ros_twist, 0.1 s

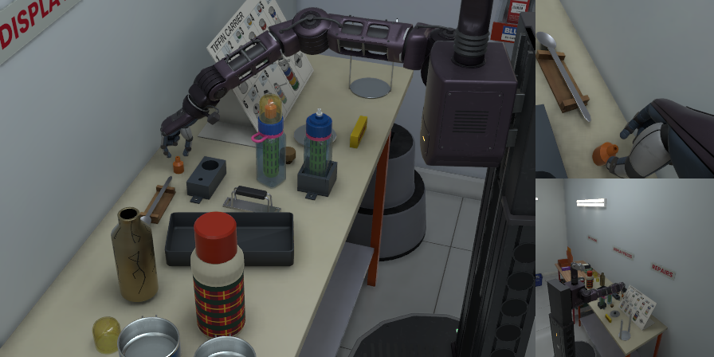R 687 -112 904, 0 0 -100, 98 21 0, 15, tips 13 20 105, 13 59 106, 6 36 62, -8 34 56, -18 33 50. Base. Camera 350 1485 2030, 6 -80 -60, -100 -7 -1

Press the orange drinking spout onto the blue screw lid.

twist: {linear: {x: -0.004, y: 0.001, z: -0.035}, angular: {x: 0.00, y: 0.00, z: 0.00}}
gripper: {position: 0.009}
thumb: {thumb_x: 0.000, thumb_y: 0.014, thumb_z: 0.000}
index: {index_x: 0.000, index_y: -0.019, index_z: 0.000}
middle: {middle_x: 0.000, middle_y: 0.000, middle_z: 0.000}
ring: {ring_x: 0.000, ring_y: 0.000, ring_z: 0.000}
little: {little_x: 0.000, little_y: 0.000, little_z: 0.000}
cmd_vel: {linear: {x: 0.000, y: 0.000}, angular: {z: 0.00}}
